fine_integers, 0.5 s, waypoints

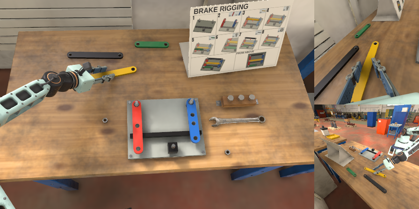R 712 -192 878, 42 -65 -64, -84 -54 -1, 39. Base. Camera 132 -231 1812, 38 -14 -91, -23 -97 5
71195,-19193,87798,22122,-12241,10472,3884,0,0,0

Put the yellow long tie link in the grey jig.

71007,-19176,87608,23723,-10222,11040,3758,0,1,0
